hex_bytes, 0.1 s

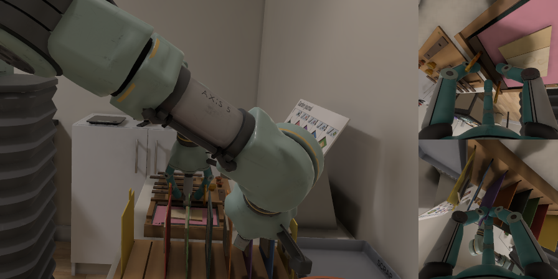R 80 252 654, -1 60 80, -100 3 -3, 0, tips 0 -8 146, 5 4 146, -5 4 146. L -29 316 988, -1 94 34, 3 34 -94, 34, tips 0 25 146, 22 -13 147, -22 -13 147. Base. Camera 1168, 1 18 98, 100 -6 0

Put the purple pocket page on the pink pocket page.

7817FD7A3800800800CFF8008008008008008008008008008027F97E4800800800BBF80080D812800800800800800800800800800
